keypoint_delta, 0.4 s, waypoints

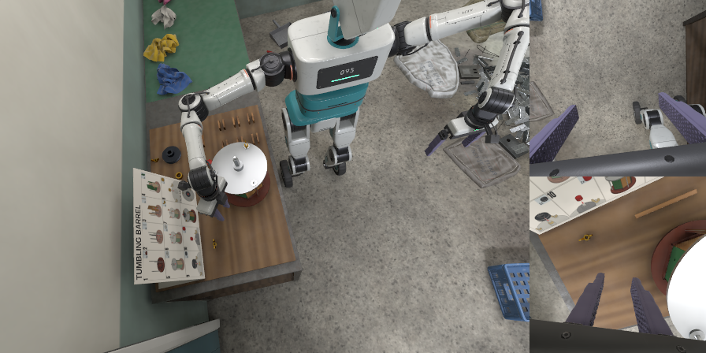R -247 968 286, 3 100 -10, 32 8 95, 43. L 573 923 489, 0 100 0, -98 0 -21, 128. Base. Camera 1163, -9 91 40, 100 10 0

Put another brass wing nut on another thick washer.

R462553467479496499526496457 B500500500
